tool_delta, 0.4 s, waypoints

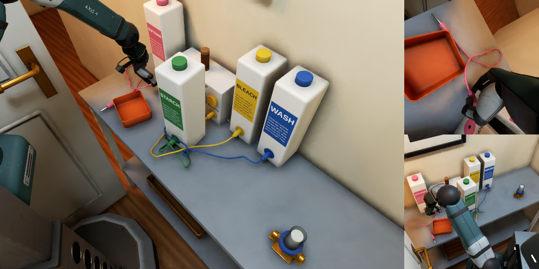R -183 699 749, 56 79 -24, -47 54 70, 4, tips 19 34 106, 18 59 108, 6 46 63. Base. Camera 760, -1 80 60, 100 1 0

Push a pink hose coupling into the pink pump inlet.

R494501522500481484496t500506497i502491495m500500500 B500500500
